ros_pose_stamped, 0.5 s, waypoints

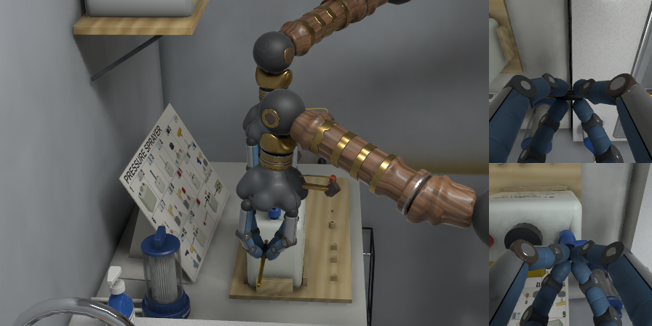R 556 361 267, -3 7 -100, 36 93 5, 8, tips 0 -15 179, 12 0 177, 0 13 177, -11 0 177. L 474 542 236, 11 5 -99, -93 35 -8, 17, tips 0 18 178, 18 0 178, -1 -18 178, -19 -1 178. Base. Camera -191 1672 1084, 47 -76 -45, -86 -52 -3
right_pose: {position: {x: 0.5564, y: 0.3610, z: 0.2673}, orientation: {x: -0.183, y: -0.982, z: -0.030, w: 0.019}}
right_gripper: {position: 0.0080}
right_thumb: {thumb_x: 0.0000, thumb_y: -0.0147, thumb_z: 0.1785}
right_index: {index_x: 0.0119, index_y: 0.0000, index_z: 0.1767}
right_middle: {middle_x: 0.0003, middle_y: 0.0128, middle_z: 0.1768}
right_ring: {ring_x: -0.0114, ring_y: -0.0001, ring_z: 0.1766}
left_pose: {position: {x: 0.4741, y: 0.5416, z: 0.2360}, orientation: {x: -0.569, y: 0.820, z: -0.009, w: 0.059}}
left_gripper: {position: 0.0171}
left_thumb: {thumb_x: 0.0000, thumb_y: 0.0184, thumb_z: 0.1782}
left_index: {index_x: 0.0181, index_y: 0.0005, index_z: 0.1783}
left_middle: {middle_x: -0.0008, middle_y: -0.0183, middle_z: 0.1780}
left_ring: {ring_x: -0.0185, ring_y: -0.0006, ring_z: 0.1783}
base: {forward: 0.0000, left: 0.0000, turn_left: 0.000}

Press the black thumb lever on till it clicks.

right_pose: {position: {x: 0.5566, y: 0.3604, z: 0.2602}, orientation: {x: -0.183, y: -0.982, z: -0.028, w: 0.020}}
right_gripper: {position: 0.0149}
right_thumb: {thumb_x: 0.0000, thumb_y: -0.0170, thumb_z: 0.1797}
right_index: {index_x: 0.0200, index_y: 0.0004, index_z: 0.1810}
right_middle: {middle_x: -0.0005, middle_y: 0.0187, middle_z: 0.1807}
right_ring: {ring_x: -0.0205, ring_y: 0.0003, ring_z: 0.1813}
left_pose: {position: {x: 0.4751, y: 0.5422, z: 0.2353}, orientation: {x: -0.569, y: 0.820, z: -0.009, w: 0.059}}
left_gripper: {position: 0.0023}
left_thumb: {thumb_x: -0.0010, thumb_y: 0.0145, thumb_z: 0.1762}
left_index: {index_x: 0.0130, index_y: -0.0037, index_z: 0.1756}
left_middle: {middle_x: 0.0034, middle_y: -0.0136, middle_z: 0.1756}
left_ring: {ring_x: -0.0127, ring_y: 0.0042, ring_z: 0.1754}
